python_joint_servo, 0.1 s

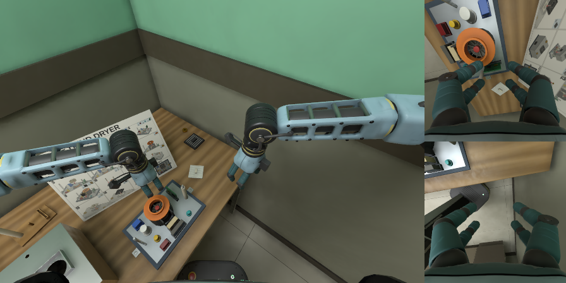R joints 100 38 -109 119 -89 75 -55, 384 -99 1070, 0 0 -100, 70 -71 0, 58, tips 18 -38 130, 19 37 131, -19 37 131, -19 -37 131. L joints 71 62 -94 122 -109 77 101, 383 215 989, 1 -1 -100, 78 63 0, 39, tips 18 27 131, 19 -28 131, -19 -27 131, -19 27 131. Torso joints 848. Base. Camera 131 1 1542, 63 0 -78, 1 -100 0
right.servo_j([1.748, 0.666, -1.896, 2.084, -1.556, 1.317, -0.957])
right.gripper.move(0.058)
right.move_thumb(0.018, -0.038, 0.130)
right.move_index(0.019, 0.037, 0.131)
right.move_middle(-0.019, 0.037, 0.131)
right.move_ring(-0.019, -0.037, 0.131)
left.servo_j([1.240, 1.082, -1.632, 2.121, -1.898, 1.339, 1.763])
left.gripper.move(0.039)
left.move_thumb(0.018, 0.027, 0.131)
left.move_index(0.019, -0.028, 0.131)
left.move_middle(-0.019, -0.027, 0.131)
left.move_ring(-0.019, 0.027, 0.131)
torso.move(0.848)
base.move(0.000, 0.000, 0.000)

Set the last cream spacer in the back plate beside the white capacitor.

right.gripper.move(0.059)
right.move_index(0.019, 0.038, 0.131)
right.move_middle(-0.019, 0.038, 0.131)
right.move_ring(-0.019, -0.038, 0.131)
left.servo_j([1.211, 1.357, -1.634, 2.164, -1.875, 1.270, 1.545])
left.move_thumb(0.018, 0.028, 0.131)
